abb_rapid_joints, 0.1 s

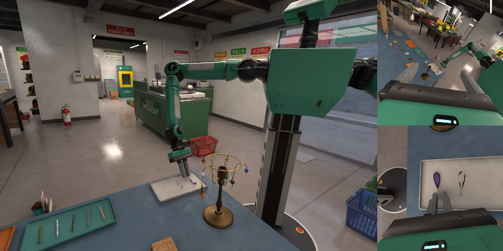R joints 11 90 -64 106 -59 19 -75, 363 -481 23, 30 42 -86, 82 -57 0, 13. L joints 58 25 -17 95 -69 88 -20, 591 109 564, -10 -96 -25, -97 3 25, 110. Torso joints 749. Camera 1097 -253 496, -92 -28 -28, -30 95 3
T_ROB_R: MoveAbsJ [10.7,89.9,-63.9,105.9,-59.5,18.6,-75.2], vmax, fine, tool0;
T_ROB_R: g_MoveTo 12.6;
T_ROB_L: MoveAbsJ [58.5,24.6,-16.6,94.5,-69.1,88.4,-19.8], vmax, fine, tool0;
T_ROB_L: g_MoveTo 110.0;
Set_torso [749.3];

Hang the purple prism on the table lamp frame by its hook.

T_ROB_R: MoveAbsJ [11.4,88.7,-63.3,105.5,-61.5,21.5,-70.0], vmax, fine, tool0;
